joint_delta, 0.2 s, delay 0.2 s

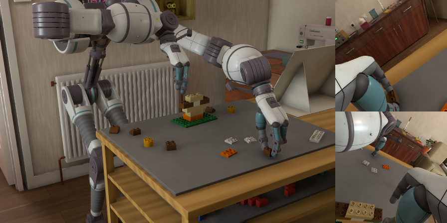R joints 133 30 -97 124 62 -98 114, 640 1 154, 1 1 -100, 93 -36 0, 21, tips 21 29 153, 22 87 155, 9 54 88. L joints 107 13 -67 49 50 -60 26, 1048 34 34, 0 0 -100, -98 18 0, 12, tips 21 -35 153, 23 -81 154, 9 -54 83. Torso joints 347. Base. Camera 1788 -887 546, -77 55 -32, 59 81 -2

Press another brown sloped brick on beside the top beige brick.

R578503383491615462755501t500499501i499500500m499500505 L498583505686488416587488t502476493i503524492m500500497 T496 B500500500
